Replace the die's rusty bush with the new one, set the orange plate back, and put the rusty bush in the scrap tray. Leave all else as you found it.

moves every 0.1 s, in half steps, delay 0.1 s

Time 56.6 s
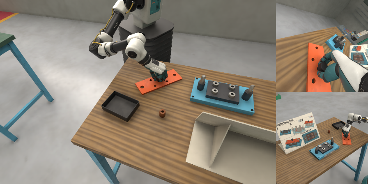C547 R519652412503600498599496490014t515532624i525563625m505559625r491541557l479541552e436631463

R513392500498504499500
R526382494498508499500i498490496r500502499l500501499
R547392484499514497500
R565410476500520500500
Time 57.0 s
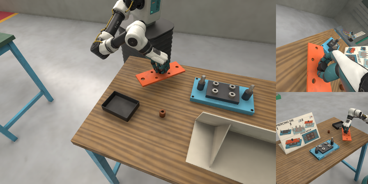C547 R522633411504600496599496485014t515532624i525563625m505559625r490543556l478542551e450632455

R580430470500524500500
R590446469500526500500
R597464468500530500500
R602476467500532500500
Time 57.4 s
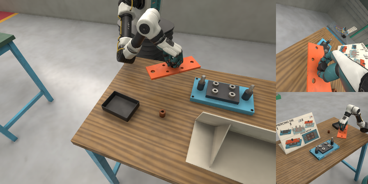C547 R538623403503600497595496468014t515533624i524564625m505559625r490543556l478542551e490637452

R602486467497532501500
R603488465497532501500
R603488465497532501500
R603488465498532499500
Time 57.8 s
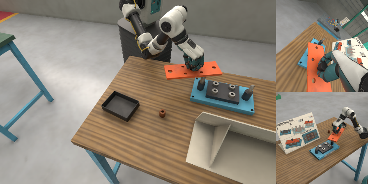C547 R559623395502600498585497447014t515533624i525564625m505559625r490543556l478542551e518631458

R604488463496532498500
R601486464496532500500
R592484468496528500500
R580482475496524498500
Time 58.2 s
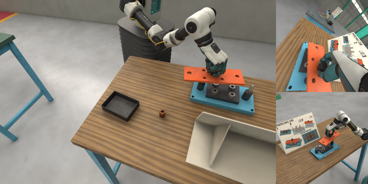C547 R580624386501600498571498429014t515533624i525564625m505559625r490543556l478542551e532619462

R560482482496518498500
R539482491496512498500
R517482498
R505480503496502498500
